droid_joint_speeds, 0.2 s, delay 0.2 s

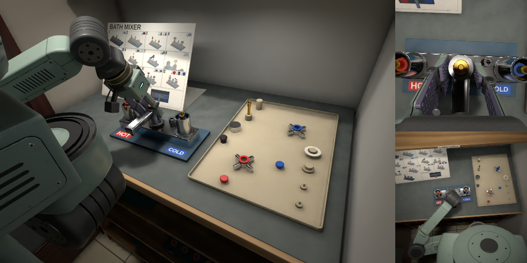R joints -109 91 53 145 79 91 130, 516 165 97, 46 8 -88, 19 -98 1, 40. Torso joints 582. Base. Camera 190 -288 403, 61 53 -59, 61 -79 -9

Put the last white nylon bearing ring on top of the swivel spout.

[0.02, 0.06, -0.10, -0.06, -0.10, 0.03, 0.00, 0.57, 0.000, 0.000, 0.000, 0.00]
